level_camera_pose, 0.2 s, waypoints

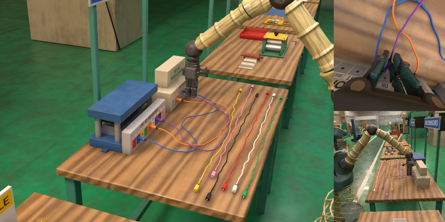R 142 808 1957, -1 100 0, -37 -1 -93, 13. Base. Camera 1715, 1 42 91, 100 -2 0
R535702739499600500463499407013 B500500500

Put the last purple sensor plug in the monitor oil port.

R533702739499600500463499407000
